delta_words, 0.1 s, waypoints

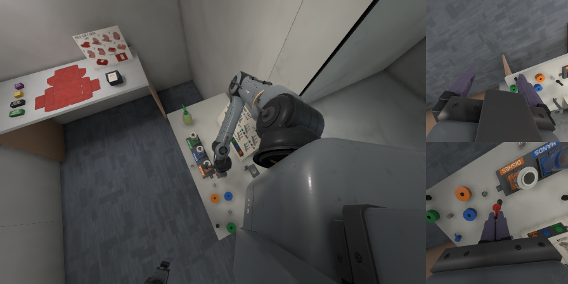R 37 878 184, -6 100 -1, -19 0 98, 6. L -193 757 -264, 0 100 0, 18 0 98, 94. Base. Head -80 66. Camera 1072, 0 91 41, 100 0 0

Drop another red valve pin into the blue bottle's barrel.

R left 38 up 21 away 58 tipaway 1 tipright 4 open 1 L right 0 B501500499 E501500
